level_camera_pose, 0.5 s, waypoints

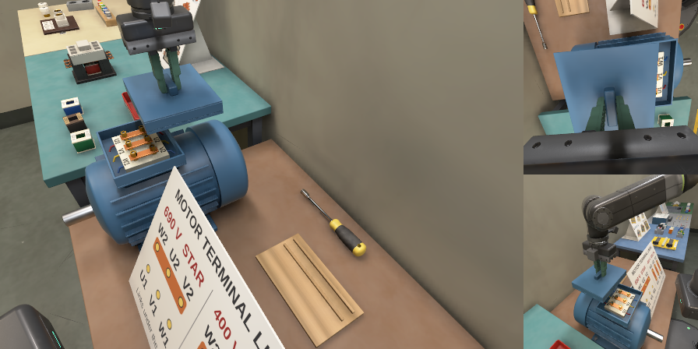R -168 283 528, 0 100 1, -87 1 -48, 16. Base. Camera 629, 1 70 71, 100 -1 0
R458571382500600501413501452016 B500500500

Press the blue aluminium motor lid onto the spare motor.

R441580370500600500414500449000
